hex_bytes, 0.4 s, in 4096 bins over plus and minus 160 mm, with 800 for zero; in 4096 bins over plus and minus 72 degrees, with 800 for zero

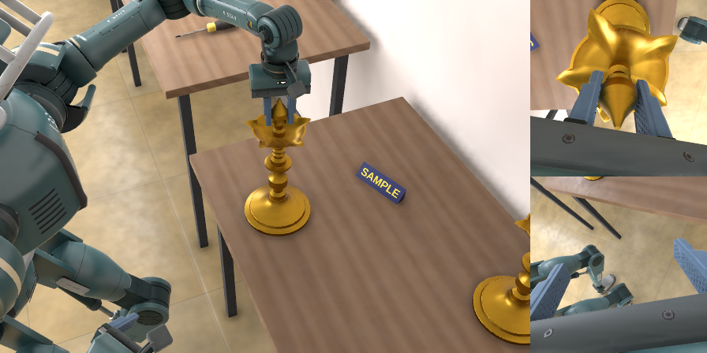R -148 755 382, 26 67 70, 82 23 -52, 110. L 26 744 866, 1 100 1, -99 1 -11, 34. Base. Camera 1032, 0 73 69, 100 0 0

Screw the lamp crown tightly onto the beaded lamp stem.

8008008008008008000008047FF81C80C7FEDB0FD3800800800
